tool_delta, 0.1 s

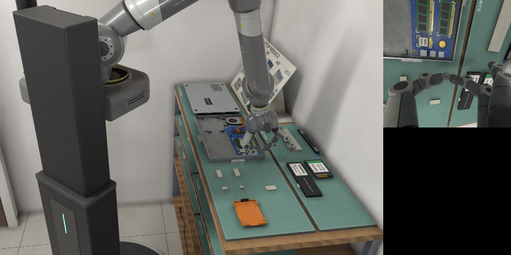R 300 764 1143, 22 97 8, 94 -23 24, 12, tips 0 -20 158, 30 100 174, 0 15 160, -30 102 173. Base. Camera 837, 2 51 86, 100 -5 0

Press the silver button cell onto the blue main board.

R507500499495500516488t500503499i500500500m500495498r500498501 B500500500
